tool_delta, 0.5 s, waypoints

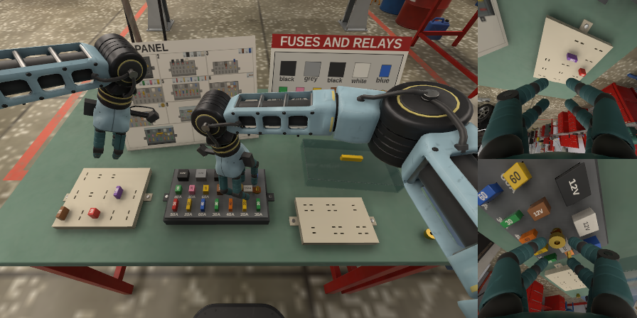R 13 471 283, 27 95 -13, 45 0 89, 31, tips 19 -23 131, 19 24 131, -19 23 131, -19 -23 131. L -313 384 337, -47 87 -18, 35 0 -94, 25, tips 19 20 131, 19 -21 131, -19 -21 131, -19 20 131. Base. Head 0 52. Camera 543, 0 78 62, 100 0 0

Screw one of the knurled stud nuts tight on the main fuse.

R510517497457500364499i500500500m500500500r500500500 L500500500500500500499t500500499i500501500m500500500r500500500 B500500500
